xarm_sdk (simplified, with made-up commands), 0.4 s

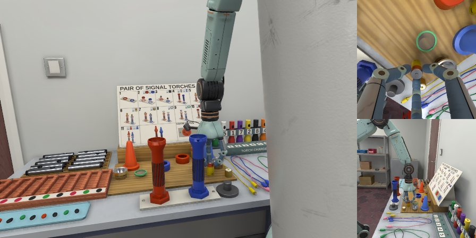R 452 -104 58, 0 -1 -100, 4 -100 1, 27, tips 0 -21 146, 19 11 146, -19 11 146. Base. Camera -134 303 351, 88 -43 -19, -45 -89 -3
arm.set_servo_cartesian([452.1, -104.4, 57.7, 179.6, 0.0, 2.5])
arm.set_gripper_position(160)
arm.move_thumb(0.0, -20.9, 146.3)
arm.move_index(18.8, 11.0, 146.3)
arm.move_middle(-18.6, 10.7, 146.4)
base.move(0.0, 0.0, 0.0)

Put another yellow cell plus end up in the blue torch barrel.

arm.set_gripper_position(42)
arm.move_thumb(0.0, -13.0, 143.7)
arm.move_index(9.2, 5.2, 142.2)
arm.move_middle(-8.6, 5.0, 142.4)
base.move(0.1, 0.0, 0.0)
